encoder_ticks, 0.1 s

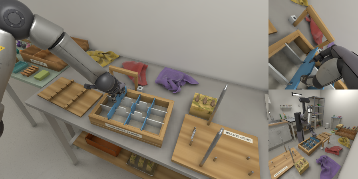R joints 146 26 -62 113 -73 33 61, 307 -534 104, 1 0 -100, 81 -59 1, 20, tips 12 15 104, 12 59 105, 6 38 53, -9 37 47. Torso joints 766. Base. Camera -239 -484 651, 71 -17 -68, -25 -97 -2
3708,2342,1344,3339,1212,2428,2738,20,12,15,104,12,59,105,6,38,53,-9,37,47,766,0,0,2048

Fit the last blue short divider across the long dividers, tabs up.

3701,2350,1348,3336,1224,2430,2726,5,13,26,102,14,50,103,6,38,53,-9,36,47,766,0,0,2048
